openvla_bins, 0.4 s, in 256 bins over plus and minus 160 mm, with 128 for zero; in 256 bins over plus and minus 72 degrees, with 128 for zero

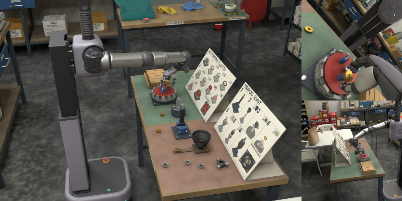R 112 -97 2143, 2 85 52, -99 7 -7, 36, tips 12 15 104, 20 63 106, 5 63 105, -8 34 55. Base. Camera 1123, -2 -86 -52

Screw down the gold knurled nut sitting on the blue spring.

128 127 128 126 60 87 113 128 128 128 128 127 127 128 128 128 128 128 128 128 128 128
